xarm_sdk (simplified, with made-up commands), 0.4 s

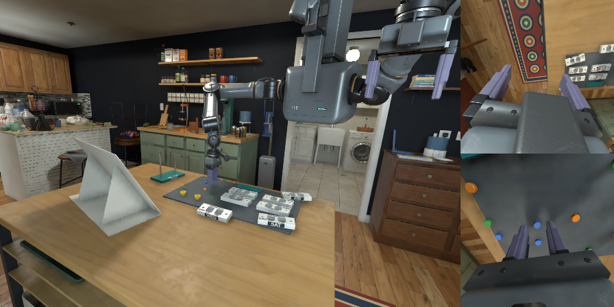R 377 -345 45, 0 -1 -100, 96 29 0, 34. L 542 374 470, 0 0 -100, 0 -100 0, 94. Base. Camera 1086 425 432, -72 -66 -23, -68 73 5
right.set_servo_cartesian([377.1, -345.3, 44.8, 180.0, 0.3, 107.1])
right.set_gripper_position(309)
left.set_servo_cartesian([541.7, 373.8, 470.2, 180.0, 0.0, 0.0])
left.set_gripper_position(850)
base.move(0.0, 0.0, 0.0)

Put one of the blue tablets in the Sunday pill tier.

right.set_servo_cartesian([377.6, -345.9, 26.5, 179.9, 0.3, 107.1])
